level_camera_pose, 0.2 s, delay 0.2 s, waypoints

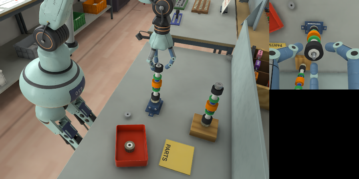R 107 491 741, 1 100 0, 74 -1 67, 52, tips 0 -34 147, 29 17 147, -29 17 147. Base. Camera 745, 1 65 76, 100 -1 0
R527623435501600500574499567052t500500500i500500500m500500500 B500500500

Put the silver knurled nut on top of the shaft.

R517613430500600500568500573047t500505500i496497500m504498500
